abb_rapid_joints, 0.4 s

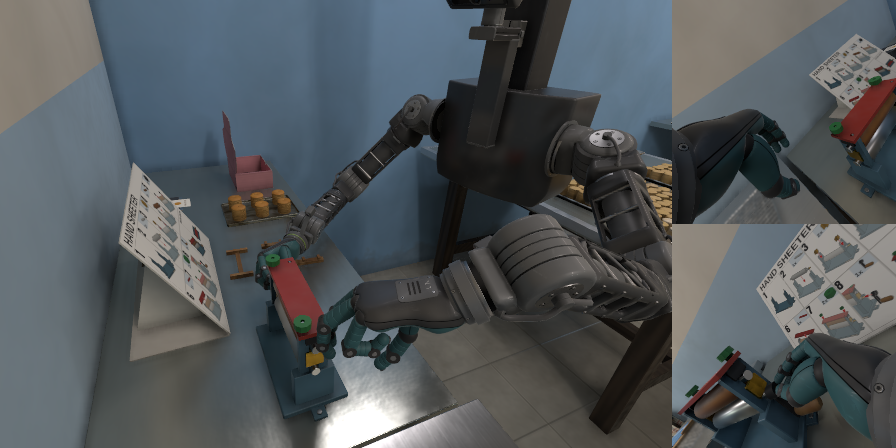R joints 24 33 -38 95 22 -13 101, 649 -83 92, 37 91 -18, 93 -38 0, 0, tips 15 42 123, 23 56 125, 6 56 124, -10 42 61. L joints 64 38 -34 70 79 -63 -27, 732 269 245, 27 -22 -94, -73 59 -35, 50, tips 15 -14 124, 24 -79 125, 6 -80 125, -10 -41 65. Torso joints 331. Base. Camera 949 496 588, -54 -69 -48, -79 61 3
T_ROB_R: MoveAbsJ [23.9,32.6,-38.0,95.1,22.5,-13.5,101.2], vmax, fine, tool0;
T_ROB_R: g_MoveTo 0.0;
T_ROB_R: Set_thumb [15.1,41.6,122.6];
T_ROB_R: Set_index [23.4,55.6,125.0];
T_ROB_R: Set_middle [5.9,56.5,123.9];
T_ROB_R: Set_ring [-10.3,41.6,60.9];
T_ROB_L: MoveAbsJ [63.6,37.9,-34.4,69.6,78.6,-63.1,-26.8], vmax, fine, tool0;
T_ROB_L: g_MoveTo 49.9;
T_ROB_L: Set_thumb [14.8,-14.3,124.3];
T_ROB_L: Set_index [24.1,-78.9,125.0];
T_ROB_L: Set_middle [6.4,-79.5,125.1];
T_ROB_L: Set_ring [-9.7,-40.7,65.4];
Set_torso [330.9];
Set_base [0.0,0.0,0.0];

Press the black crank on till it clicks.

T_ROB_R: MoveAbsJ [24.7,30.7,-38.3,94.0,20.8,-14.2,101.7], vmax, fine, tool0;
T_ROB_R: g_MoveTo 31.7;
T_ROB_R: Set_thumb [15.1,23.6,124.6];
T_ROB_R: Set_index [23.5,70.6,126.0];
T_ROB_R: Set_middle [5.9,70.5,125.9];
T_ROB_R: Set_ring [-10.2,40.0,65.8];
T_ROB_L: g_MoveTo 50.2;
T_ROB_L: Set_thumb [14.9,-13.8,124.3];
T_ROB_L: Set_index [24.1,-79.0,125.0];
T_ROB_L: Set_middle [6.3,-79.6,125.0];
T_ROB_L: Set_ring [-9.7,-40.5,64.9];
Set_base [-0.1,0.0,-0.1];
